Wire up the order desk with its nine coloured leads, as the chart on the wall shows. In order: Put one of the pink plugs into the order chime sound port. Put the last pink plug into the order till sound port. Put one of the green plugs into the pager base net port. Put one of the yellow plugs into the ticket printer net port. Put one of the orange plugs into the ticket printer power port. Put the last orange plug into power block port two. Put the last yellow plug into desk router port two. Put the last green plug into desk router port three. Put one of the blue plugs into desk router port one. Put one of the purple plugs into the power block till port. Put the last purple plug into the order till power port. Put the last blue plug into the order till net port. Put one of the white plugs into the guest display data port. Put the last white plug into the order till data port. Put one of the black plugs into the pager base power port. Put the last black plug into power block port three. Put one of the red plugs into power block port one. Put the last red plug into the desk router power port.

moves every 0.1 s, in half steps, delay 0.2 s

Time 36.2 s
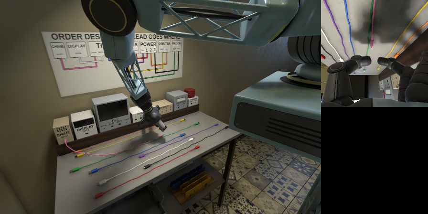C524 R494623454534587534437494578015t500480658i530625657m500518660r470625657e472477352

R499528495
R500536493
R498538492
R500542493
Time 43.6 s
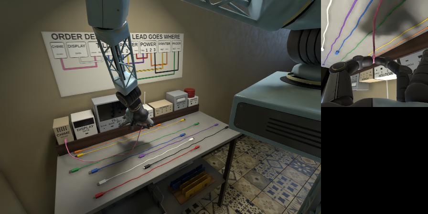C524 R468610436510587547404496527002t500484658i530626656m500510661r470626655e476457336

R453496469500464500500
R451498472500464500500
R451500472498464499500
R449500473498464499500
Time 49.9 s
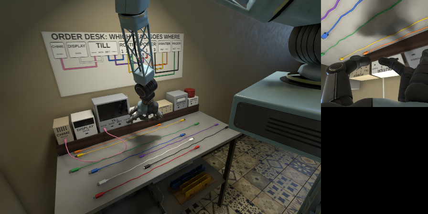C524 R481608452500588547401495510019t500478658i530625657m500520660r470625657e484445365

R591502531500536500500
R590502536500536500500
R593504539500538500500
R593506542500538500500
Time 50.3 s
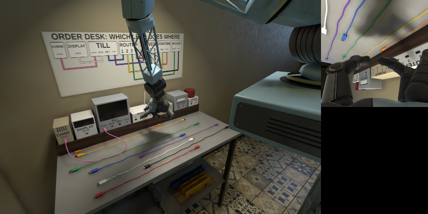C524 R501608459513588546407495537019t500478658i530625657m500520660r470625657e485447371

R595506547501536498500
R595508552501534498500
R592510553500534500500e515526562
R594512554500532500500
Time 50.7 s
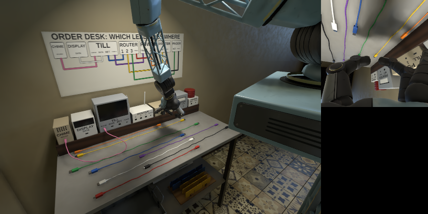C524 R521609468525588541421494561019t500478658i530625657m500520660r470625657e487450382

R593516555500528500500
R592520557502520501500
R591524554502514501500
R581530548500508500500
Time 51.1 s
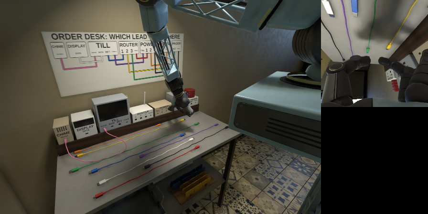C524 R541612479534588534437494578019t500478658i530625657m500520660r470625657e491455396

R567536540
R544538528
R523534516
R509522505
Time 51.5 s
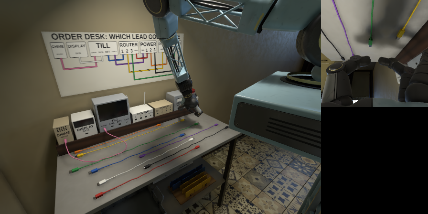C524 R558619489536588531443494582019t500478658i530625657m500520660r470625657e501461413

hold
hold
hold
R499514495500502500500
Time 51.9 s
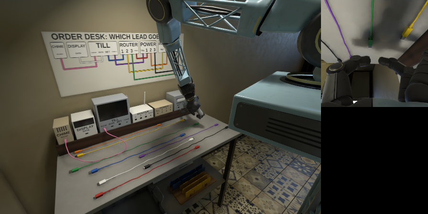C524 R561623491536588532443494582019t500478658i530625657m500520660r470625657e503465418

R497528489
R496536484503504499500
R496538484503504499500
R496540486
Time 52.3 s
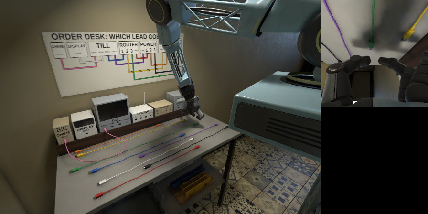C524 R561626490536588531444494582019t500478658i530625657m500520660r470625657e502467418

R498542492500502500500
R499538497
R499530497
R501520498
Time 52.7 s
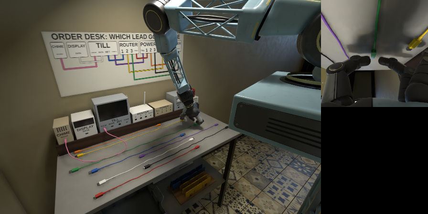C524 R560635488538587531446493584019t500478658i530625657m500520660r470625657e499475417

R500514500
hold
R500502500
Ri500498502
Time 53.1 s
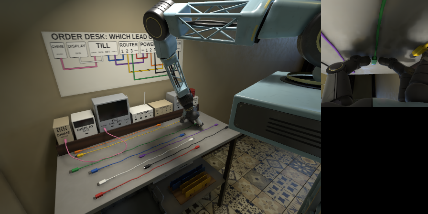C524 R560640488538587531446493584019t500478657i530626656m500520660r470625657e499480418

hold
Rt500501501m500498500
R500500500498500499500t500504501i500498501m500495500
R500498500i500499501m500495500
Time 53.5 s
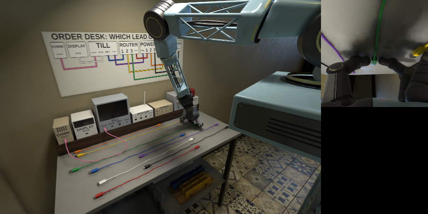C524 R560640488537587531446493584019t500478657i530626656m500520660r470625657e499480419

R500498500t500504500i500499501m500495500
R500498500499500497500t500499500m500499500
Rt500505497i500496503m500489494r500497502
Rt500511493i500493506m500480487r500494505
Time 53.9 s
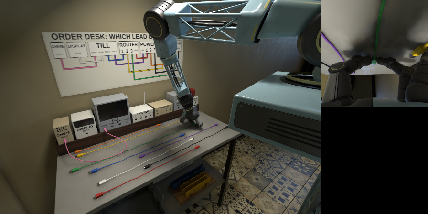C524 R560639488538587531446494584012t500481658i530626656m500516661r470625657e499479419

Rt500517489i500493506m500474481r500493506
Ri500492506m500476484r500492506
Rt500517490m500475484r500492506
Ri500492506r500492506
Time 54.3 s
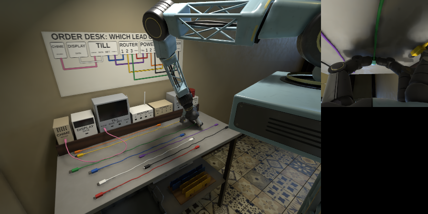C524 R560639488538587531446494584008t500482657i530623658m500513659r470619662e498480418

Ri500492506r500492505
Rt500517490m500474483r500492505
Rr500492505
Ri500492506r500492505
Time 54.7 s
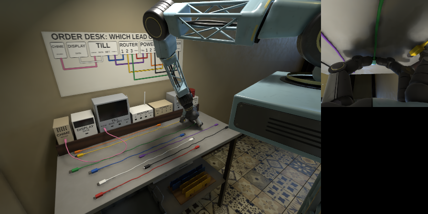C524 R560639488538587531446493584008t500483657i530620660m500514659r470609669e499480418

Ri500506494r500508495
Ri500511490r500516489
Ri500510491
Rr500515488
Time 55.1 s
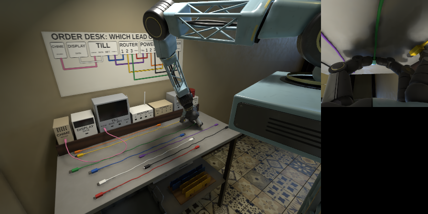C524 R560639488538587531446493584008t500483657i530622659m500514659r470607670e499479418

Ri500501500
Ri500498502r500507494
Ri500496503
Ri500499500
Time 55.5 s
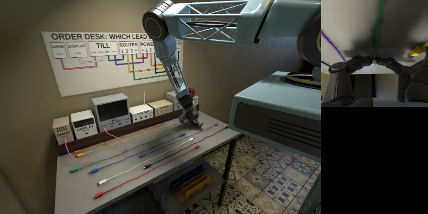C524 R560639488538587531446494584008t500483657i530631651m500514659r470624657e498480417

hold
Ri500506494
hold
hold
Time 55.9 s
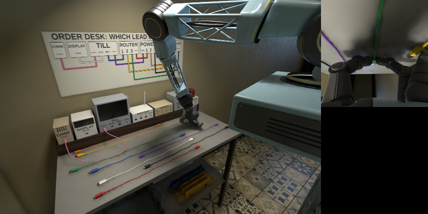C524 R560639488538587531446494584008t500483657i530625657m500514659r470627655e498480417

Ri500505494
Ri500503496
R498500499i500503497
hold
hold
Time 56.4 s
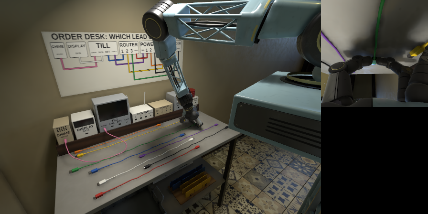C524 R560639488539587531446494584008t500483657i530627655m500514659r470627655e498480417

hold
hold
R508478502
R518454505
R542438515499502502500
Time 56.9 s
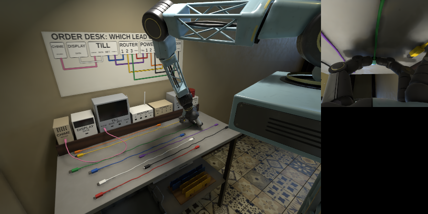C524 R560639487539587531446494584008t500483657i530631651m500514659r470627655e498480417

R565438523
R583446532500504500500
R590456533
R592462532500504500500
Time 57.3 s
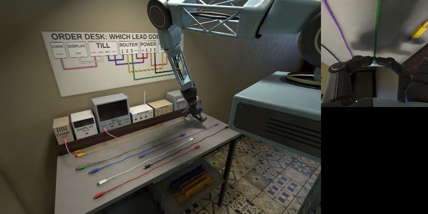C524 R568628490538587530447494584008t500483657i530631651m500514659r470627655e505469422

R596468534500506500500
R597474535
R596476534500504500500
R598478533500504500500
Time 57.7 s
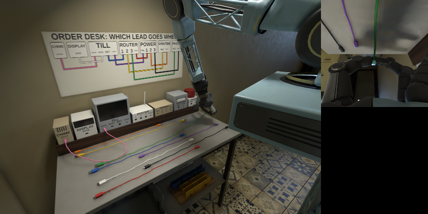C524 R588620497539587529449494586008t500483657i530631651m500514659r470627655e521460433

R600482534500504500500
R596484537502504501500
R596484537502504501500
R598486533
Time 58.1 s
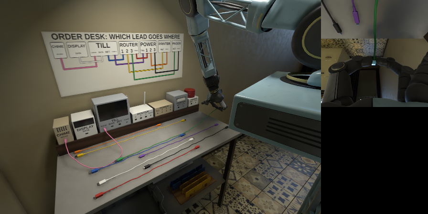C524 R608615504540587528452494587008t500483657i530631651m500514659r470627655e538456443

R597486535500502500500
R589490530500502500500
R575490527
R557492521500502500500
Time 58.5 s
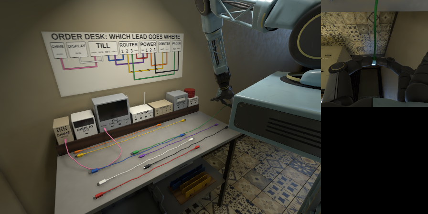C524 R629613512540587527454494588008t500483657i530631651m500514659r470627655e557454450

R536494514
R496498502
R461496492503498499500
R436496487503486499500
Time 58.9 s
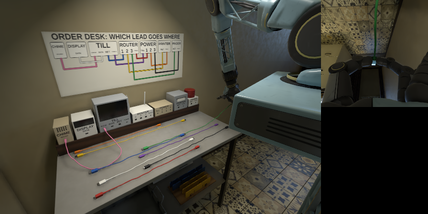C524 R642611517540588526455494589008t500483657i530631651m500514659r470627655e568454454

R431496484500474500500
R440498484498468499500
R448500486498464499500e518470492
R452500491500464500500
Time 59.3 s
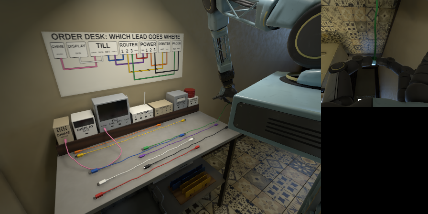C524 R631610514538587531446494584008t500483657i530631651m500514659r470627655e563451451

R461500492500464500500
R463500493499464502500
R460498493499464502500
R463500493499464502500
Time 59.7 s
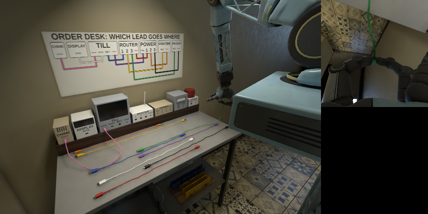C524 R621610512529587539426495567008t500483657i530631651m500514659r470626655e567445449

R465500494500464500500
R466500495500464500500
R466502495499464502500
R468502496499464502500
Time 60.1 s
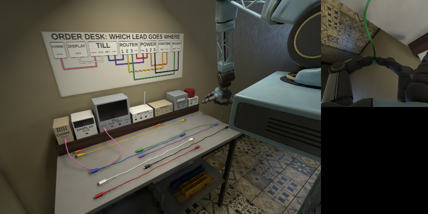C524 R612610511518587545411495545008t500483657i530631651m500514659r470626655e573442449

R469500498500464500500
R467500497500464500500
R467502497500464500500
R467504497499464502500
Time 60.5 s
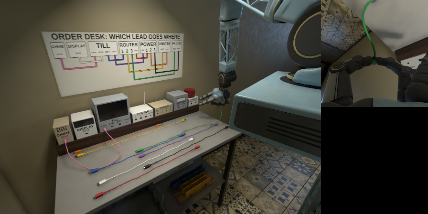C524 R604611510506588548402496520008t500483657i530631651m500514659r470626655e580440449

R466504499499464502500
R463502500500464500500
R462504501500464500500
R459506504500464500500e548504505
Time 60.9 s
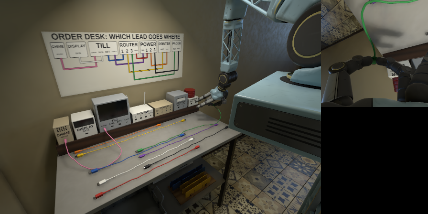C524 R597611510493588547400496493008t500483657i530631651m500514659r470626655e587439450

R460508505500464500500e553508505
R457508507499464502500e545512505
R450512511499464502500e542518508
R448516519500470500500
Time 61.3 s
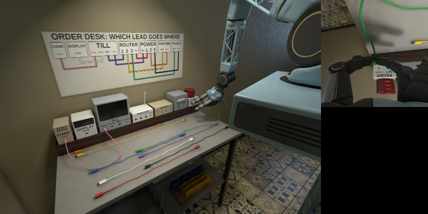C524 R588612511482588544406498467008t500483657i530631651m500514659r470626655e594440450

R449522524500478500500
R457522526
R470520524
R485512514
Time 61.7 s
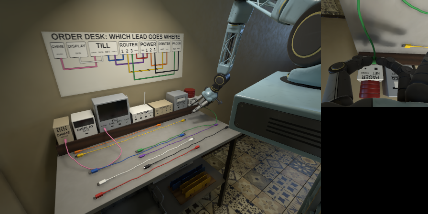C524 R577616514473588539415498447008t500483657i530631651m500514659r470626655e598445453

hold
R500498500
hold
R499500502
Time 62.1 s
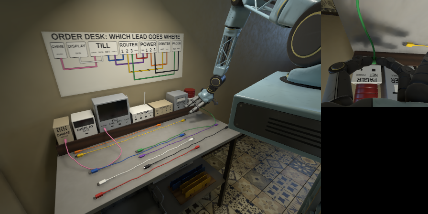C524 R573619518472588539416497446008t500483657i530631651m500514659r470626655e598448454

R493498508
R486494517
R482494524499498502500
R479494529
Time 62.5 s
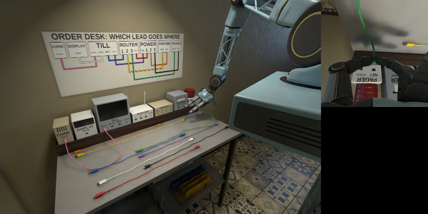C524 R573618519472588539416497446008t500483657i530631651m500514659r470626655e598449454

R484496528
R485496522
R488498514
R492498509
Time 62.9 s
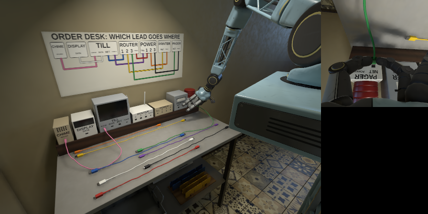C524 R569617524471588538416497445008t500483657i530631651m500514659r470626655e602450455

R495500509
R495500509
R496502507
R496502507
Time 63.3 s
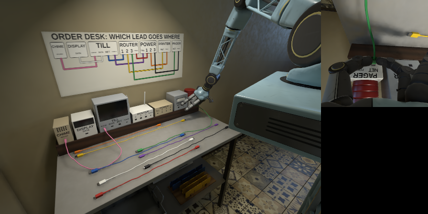C524 R567617527471588538416496445008t500483657i530631651m500514659r470626655e603451455

hold
hold
hold
hold
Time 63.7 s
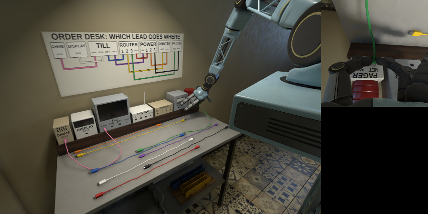C524 R566617528471588538416496445008t500483657i530631651m500514659r470626655e603452456

R490500517
R480500530
R484500528
R489498519
Ri500498502
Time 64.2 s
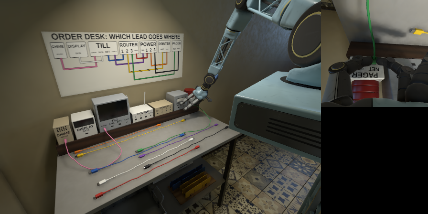C524 R565618530472588538416497445008t500483657i530631651m500514659r470626655e605454456

hold
R492498514t500513493i500499501m500479488r500502498
R493498512t500504498i500501499m500492497r500500499
R495498509t500499500i500502498m500499500r500499500
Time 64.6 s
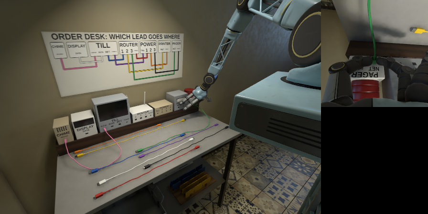C524 R565618531471588538417496445008t500483657i530629653m500514659r470627655e607455456

R497498505m500501500r500500501
R500498500t500499500r500499501
R504492493t500499500r500498502
R510482483t500499500r500500501
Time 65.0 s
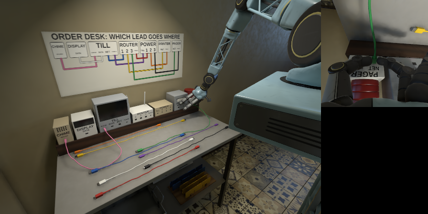C524 R564617531471588538417497445011t500482657i530631651m500516660r470627655e605454456

R524466458
R531458437i500497503m500501500
R504468429499500502500i500496504r500499501
R464490431498500503500t500500501i500495505e445468487
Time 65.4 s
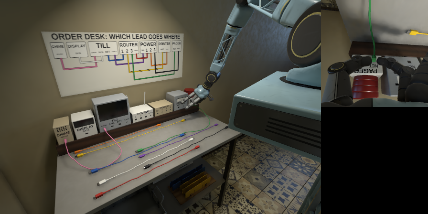C524 R568612525471588538416497445011t500481657i530631651m500516660r470627655e604448454

R430510446497500505500r500498501e430492497
R415522459497500505500t500500501r500499501e425508503
R410530467497500505500
R415534472498500503500i500499501
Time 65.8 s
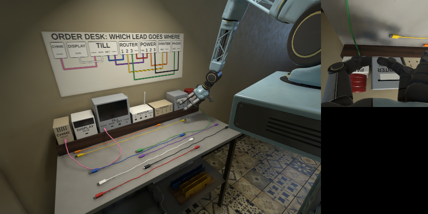C524 R559611512468587537416493445012t500481658i530626656m500517660r470625657e593441451

R426542476498500503500
R441548482
R465548489
R481538494
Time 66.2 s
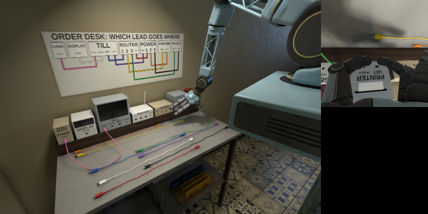C524 R542619506466587536417490446013t500481658i530625657m500517660r470625657e577446452

R495522497
hold
hold
R500498500
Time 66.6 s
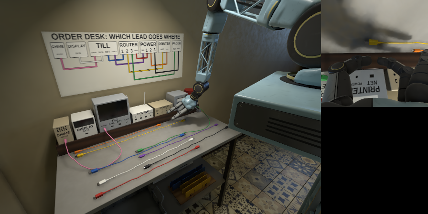C524 R539626505466587536417490446013t500481658i530625657m500517660r470625657e570454454

R497500501
R495510504
R495522509
R493528512500502500500
R492530514500504500500
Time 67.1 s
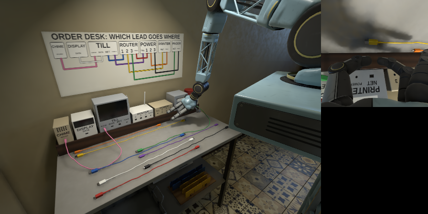C524 R538627506466587536417490446013t500481658i530625657m500517660r470625657e569454454

R490532513500506500500
R491532511500506500500
R493530508500504500500
R497524505500502500500
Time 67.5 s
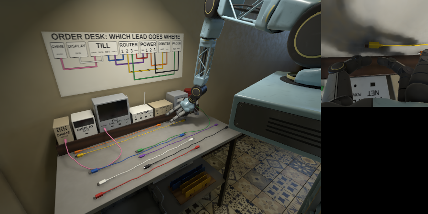C524 R537633509467587537415490448013t500481658i530625657m500517660r470625657e567461456

R499518502500502500500
R500512500
hold
hold
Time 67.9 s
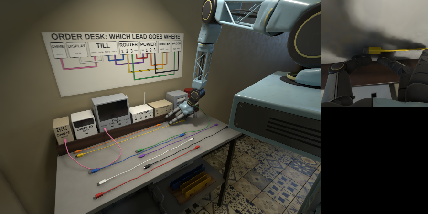C524 R536639510467587537414489450013t500481658i530625657m500517660r470625657e565466457

R504500493
R508500486
R511500481500498500500
R514500476500494500500
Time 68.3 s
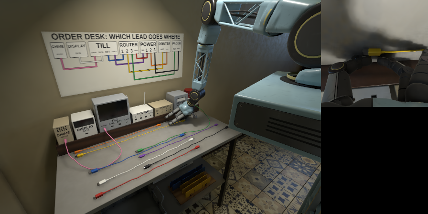C524 R536639509468587537414489450013t500481658i530625657m500517660r470625657e565467457

R520500465500490500500
R524500454500484500500e529492505
R526500450500480500500e535494506
R528500451499478502500
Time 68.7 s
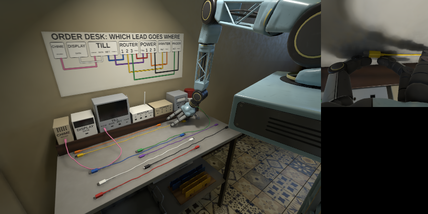C524 R539639504466587536416489447013t500481658i530625657m500517660r470625657e565466457

R528500451500480500500
R524500454500482500500
R518500460498486499500
R513500473497492501500
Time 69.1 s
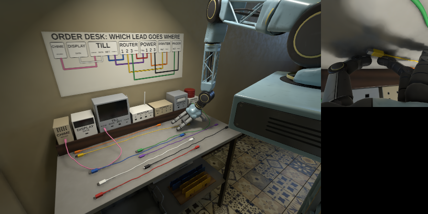C524 R545639493461587531425490435013t500481658i530625657m500517660r470625657e572464458

R507496488499496502500
R500488500
R500474500500504500500
R504466493500510500500
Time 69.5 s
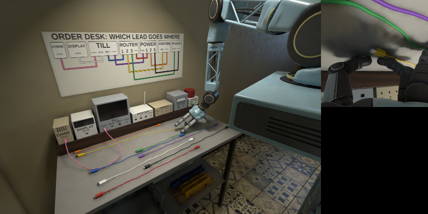C524 R547639487459587528430489430013t500481658i530625657m500517660r470625657e574464458

R503472490500520500500
R501482494501530498500
R499490497501536498500
R500490496501538498500
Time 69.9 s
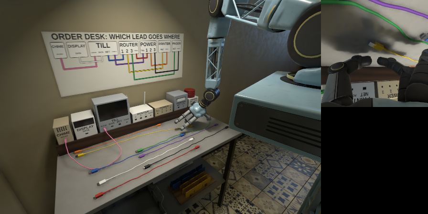C524 R548633486461587531425489435013t500481658i530625657m500517660r470625657e572458456

R502492497501538498500
R500492496501536498500
R499492495501536498500
R499492495501538498500
